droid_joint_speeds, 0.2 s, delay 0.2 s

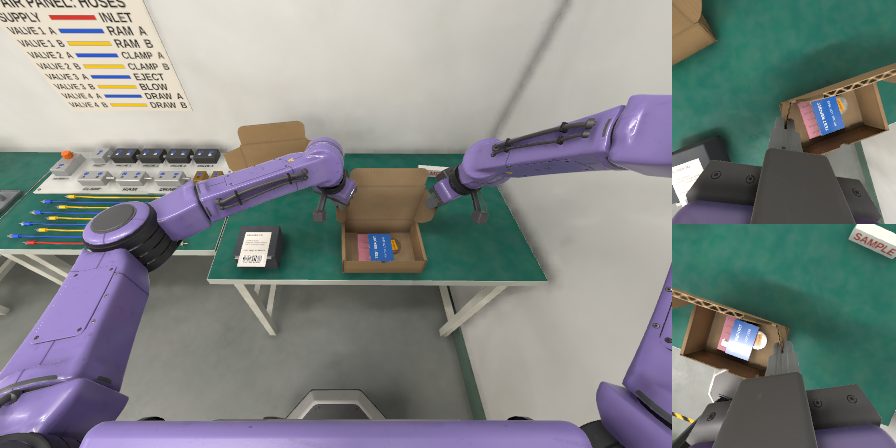R joints 139 17 5 96 1 -27 -27, 600 -259 184, 35 18 -92, 48 -87 1, 2. L joints 83 18 94 81 -85 -87 61, 601 -13 184, 34 -18 -93, -49 -87 -1, 2. Torso joints 770. Base. Head 0 52. Camera 125 0 699, 62 0 -79, 0 -100 0

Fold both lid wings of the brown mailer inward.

[0.07, 0.06, 0.25, 0.85, 0.61, 1.95, -0.99, 1.00, 0.03, -0.03, -0.44, 0.65, -0.88, -0.19, 1.59, 1.00, 0.001, 0.000, 0.000, 0.00, 0.00, 0.00]
